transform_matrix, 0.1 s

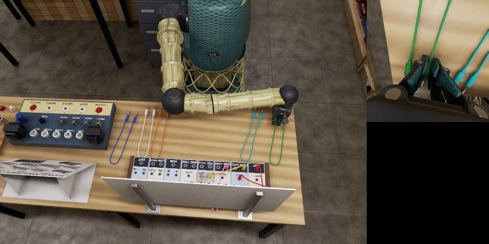R 526 330 859, -2 1 -100, -20 -98 -1, 12. Base. Camera 1233 19 2160, -46 -10 -88, -8 99 -7
matrix: 0.979 -0.203 -0.022 0.526 -0.203 -0.979 0.010 0.330 -0.023 -0.005 -1.000 0.859; gripper: 0.012
base: 0.000 0.000 0.000

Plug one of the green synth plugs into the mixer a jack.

matrix: 0.979 -0.203 -0.023 0.526 -0.203 -0.979 0.011 0.330 -0.024 -0.006 -1.000 0.862; gripper: 0.000
